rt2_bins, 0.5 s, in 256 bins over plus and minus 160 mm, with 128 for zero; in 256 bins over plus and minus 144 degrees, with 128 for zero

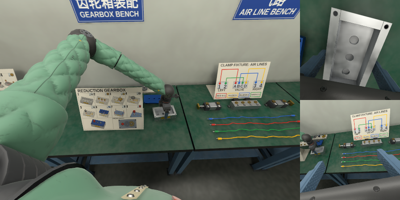R 421 -583 1372, 77 40 -50, 46 -89 1, 110. L 695 69 861, 0 1 -100, -91 -42 0, 94. Base. Head 16 47. Camera 137 18 1585, 65 19 -74, 28 -96 0

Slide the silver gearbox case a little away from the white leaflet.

0 128 128 128 128 128 128 0 132 112 128 128 128 128 61 128 128 128 128 128
